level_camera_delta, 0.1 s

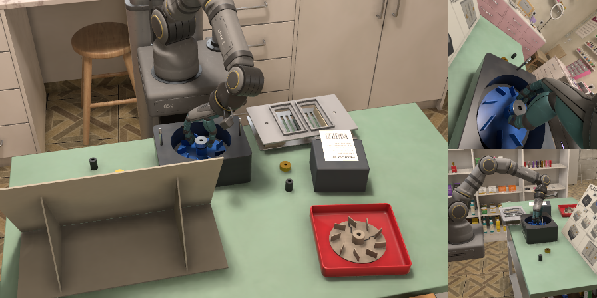R -59 885 1103, 0 100 0, -91 0 41, 31, tips 13 17 105, 20 60 106, 6 61 105. Base. Camera 1748, 0 64 77, 100 0 0

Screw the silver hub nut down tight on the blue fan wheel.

R500499500500423500510t500495500i500505500m499505500 B500500500
